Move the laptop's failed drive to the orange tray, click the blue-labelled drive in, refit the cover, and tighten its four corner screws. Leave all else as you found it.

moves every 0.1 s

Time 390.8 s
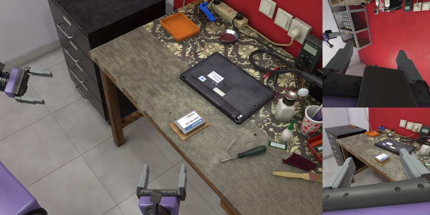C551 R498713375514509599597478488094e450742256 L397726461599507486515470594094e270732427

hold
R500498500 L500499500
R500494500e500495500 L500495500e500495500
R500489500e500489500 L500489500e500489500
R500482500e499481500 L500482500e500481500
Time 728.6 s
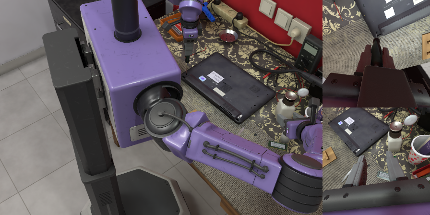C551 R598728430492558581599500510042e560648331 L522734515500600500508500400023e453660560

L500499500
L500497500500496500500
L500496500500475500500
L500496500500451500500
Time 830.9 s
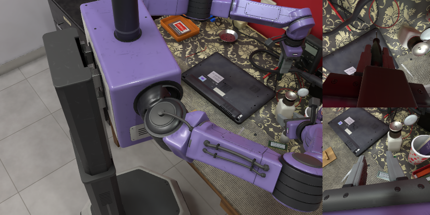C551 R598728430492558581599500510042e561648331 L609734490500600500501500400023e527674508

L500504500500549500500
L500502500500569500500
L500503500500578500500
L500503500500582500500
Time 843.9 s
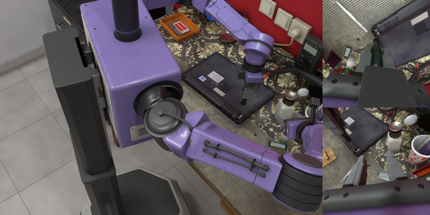C551 R598728430492558581599500510042e561648331 L570733458500600499490501600023e519673526

L500500500500416501500
L500500500501416501500
L500500500501416501500e495524494
L500500500501416500500
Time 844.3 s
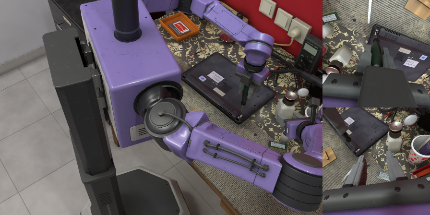C551 R598728430492558581599500510042e561648331 L570732458500600499416500555023e518680525

L500500500500416500500
L500500501500415500500
L500500501500415500500
L500500501500416501500
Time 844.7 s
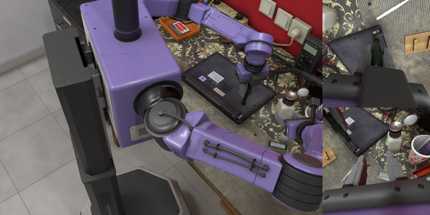C551 R598728430492558581599500510042e561648331 L570732458500600499402500480023e516687522

L500500500500420501500
L499500500500441501500
L499500500500465500500
hold
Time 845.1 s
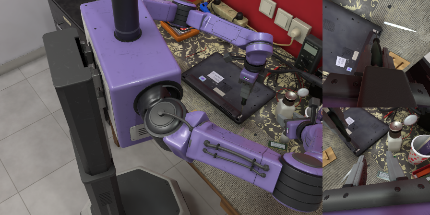C551 R598728430492558581599500510042e561648331 L570732459500600499448499415023e515693520

L500500500
L500500500500498500500
hold
hold
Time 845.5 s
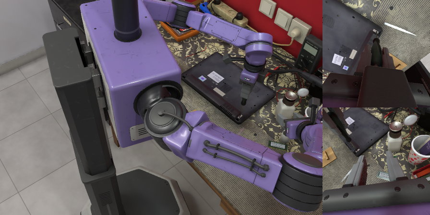C551 R598728430492558581599500510042e561648331 L570733459500600499452499412023e514693520

hold
L499501500
L499503500
L499504500500504500500
L500503500500525500500
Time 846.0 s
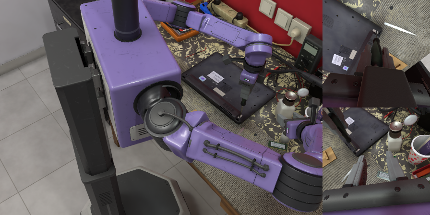C551 R598728430492558581599500510042e561648331 L570733458500600499452499412023e514693520

L500502500500549500500
L500502500500569500500
L500502500500579500500
L500502500500582500500e506480508
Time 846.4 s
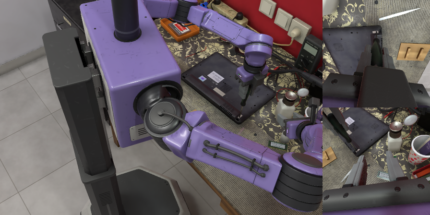C551 R598728430492558581599500510042e561648331 L570733458500600499411499455023e516688522

L500502500500584500500
L500502500500584500500
L500502500500584500500
L500502500500584499500
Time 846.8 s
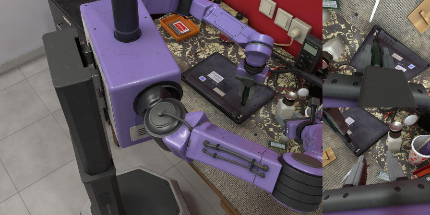C551 R598728430492558581599500510042e561648331 L570733458499600499414499551023e518682524

L500502501500584499500
L500502501500584499500
L500502501500584500500e504480502
L500502501500584499500
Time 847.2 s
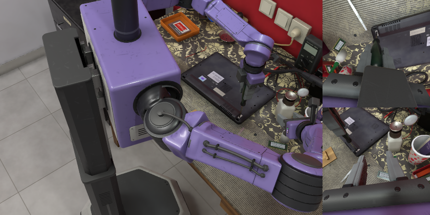C551 R598728430492558581599500510042e561648331 L570734458499600499475500597023e519674525

L500502500500584499500
L500502500500584499500
L500502500500584499500
L500502500500585500500
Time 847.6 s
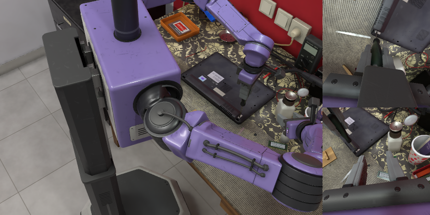C551 R598728430492558581599500510042e561648331 L569734458499600500568500573023e521668525

L501502500500585500500e503485498
L501502501500585500500
L500502501499584500500
L500502501499584500500
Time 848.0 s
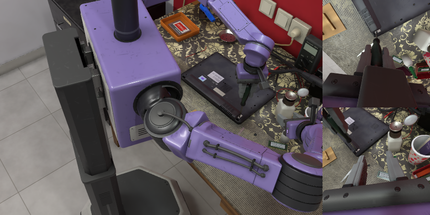C551 R598728430492558581599500510042e561648331 L570734458499600500600501492023e521662525

L500502500499584499500
L500502500500584499500
L501502500500585499500
L501502500500585500500e502489496
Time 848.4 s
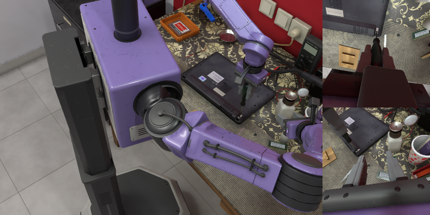C551 R598728430492558581599500510042e561648331 L569734459500600500556500417023e522657524

L501502500500581500500
L501502500500559500500
L500502500500535500500
hold
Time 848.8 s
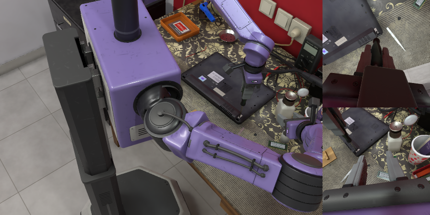C551 R598728430492558581599500510042e561648331 L570734459499600500500500400023e522654523

hold
hold
hold
L500499500
L500497500499496500500
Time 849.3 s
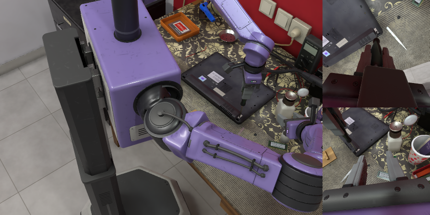C551 R598728430492558581599500510042e561648331 L570734459499600500495500400023e522654523

L500496500500475500500
L500496500500451500500
L499498499500431500500
L499499499500421500500
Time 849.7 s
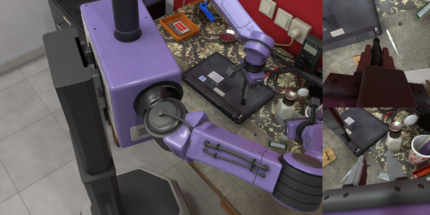C551 R598728430492558581599500510042e561648331 L570733459499600500533500406023e522655524

L500500499500418500500
Re500500500 L500500500500416500500e498517503
L500500500500416500500
L500500500501416500500
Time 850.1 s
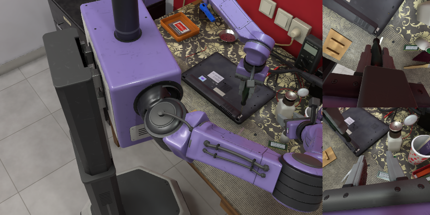C551 R598728430492558581599500510042e561648331 L570733458499600500589500455023e522659525

L500500500501416500500
L500500500501416500500
L500500500500416500500e497520502
L500499500500416500500
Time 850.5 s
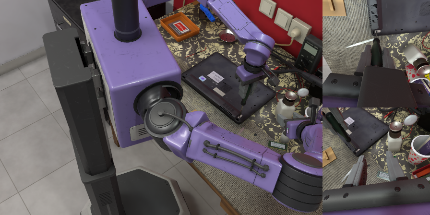C551 R598728430492558581599500510042e561648331 L570733458499600500586501552023e521664525

L500500500500415500500
L500500500500415500500
L500500500501416500500
L500500500501416500500e496521499
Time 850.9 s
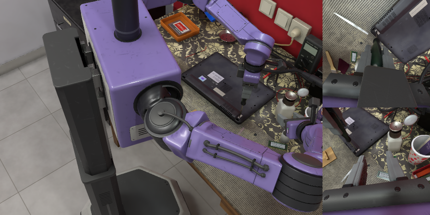C551 R598728430492558581599500510042e561648331 L570733458500600499513501599023e520670526

L500500500500416500500
L500500500500416500500
L500500500500416500500
L500500500500416501500
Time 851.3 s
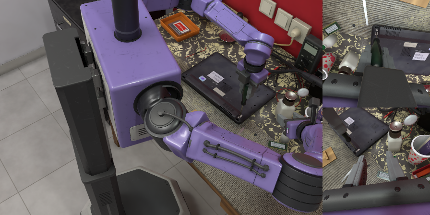C551 R598728430492558581599500510042e561648331 L570733458500600499431500572023e519677525

L500500500500416501500e494525494
L500500501500415501500
L500500501501415500500
L499500501501415500500
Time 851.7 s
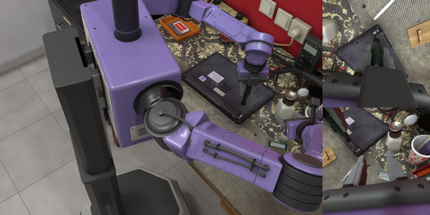C551 R598728430492558581599500510042e561648331 L570733459500600499400499491023e517685523

L499500500501416500500
L499500500500420500500
L500500500500441500500
L500500500500465500500
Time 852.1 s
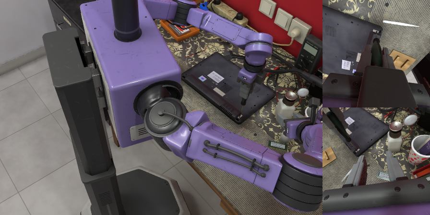C551 R598728430492558581599500510042e561648331 L570733459500600500435500424023e515691521

hold
hold
hold
hold
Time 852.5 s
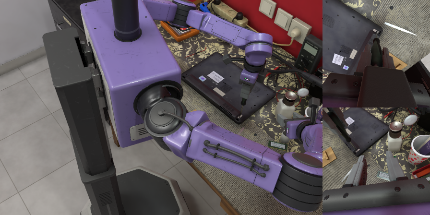C551 R598728430492558581599500510042e561648331 L570733459500600500452500412023e515692520

hold
L499501500
L499503500
L499504500500504500500
L500504500500524500500
L500502501500549500500
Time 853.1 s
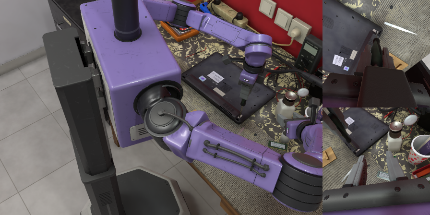C551 R598728430492558581599500510042e561648331 L570734458500600500450500413023e514692520

L500502501500569500500
L500502500500579500500
L500502500500582500500
L500502500500583500500e506479507
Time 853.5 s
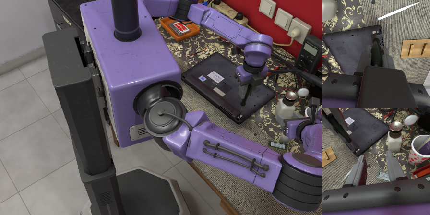C551 R598728430492558581599500510042e561648331 L570734458500600499406500465023e516686523

L500502500500584500500
L500502500500584500500
L500502500500585500500
L500502500500585499500
